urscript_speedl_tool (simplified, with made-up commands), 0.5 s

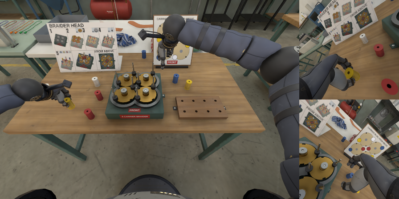R 60 363 522, 1 100 -2, -4 2 100, 54, tips 15 12 124, 23 82 125, 7 81 125, -10 40 66, -21 39 60. L -406 483 369, 0 100 0, 35 0 -94, 25, tips 14 -25 124, 24 -65 126, 6 -64 125, -10 -40 60, -21 -40 54. Base. Head 0 52. Camera 569, 0 78 62, 100 0 0

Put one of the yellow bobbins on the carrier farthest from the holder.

right: speedl(in_tool([-0.198, 0.020, 0.127, -0.02, 0.02, 0.00]), a=5)
right: rq_move(111)
right: set_thumb([0.000, 0.000, 0.000])
right: set_index([0.000, 0.000, 0.000])
right: set_middle([0.000, 0.000, 0.000])
right: set_ring([0.000, 0.000, 0.000])
right: set_little([0.000, 0.000, 0.000])
left: speedl(in_tool([0.119, -0.014, -0.200, 0.01, 0.00, 0.21]), a=5)
left: rq_move(228)
left: set_thumb([0.002, -0.007, -0.004])
left: set_index([0.000, 0.004, -0.001])
left: set_middle([0.000, 0.000, 0.000])
left: set_ring([-0.001, -0.002, -0.004])
left: set_little([-0.001, -0.004, -0.007])
set_base([0.000, 0.000, 0.000])
set_head([0.00, 0.00])
